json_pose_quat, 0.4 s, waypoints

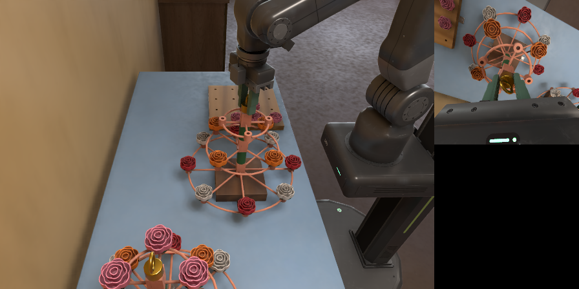R 466 50 287, 0 0 -100, -47 88 0, 27. Base. Camera 571 662 727, -4 -73 -68, -100 4 2
{"arm": {"position": [0.466, 0.050, 0.287], "rotation": [0.000, -0.243, 0.970, 0.000], "gripper": 0.027}, "base": [0.000, 0.000, 0.000]}

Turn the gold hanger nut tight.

{"arm": {"rotation": [0.000, -0.247, 0.969, 0.000], "gripper": 0.039}}
